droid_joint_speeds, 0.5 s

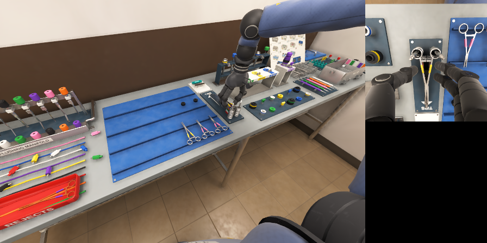R joints 133 55 -136 114 -72 18 45, 676 -422 68, 0 2 -100, -13 99 2, 38, tips 0 -31 177, 15 30 178, -15 29 178. Torso joints 602. Base. Head -14 44. Camera 135 -27 537, 69 -17 -70, -24 -97 0

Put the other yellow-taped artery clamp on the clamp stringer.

[0.14, -0.02, 0.03, -0.02, -0.12, 0.14, -0.03, 0.75, 0.000, 0.000, 0.000, 0.000, 0.000, 0.000, 0.000, 0.000, 0.000, 0.000, 0.000, 0.000, 0.000, 0.00, 0.00]
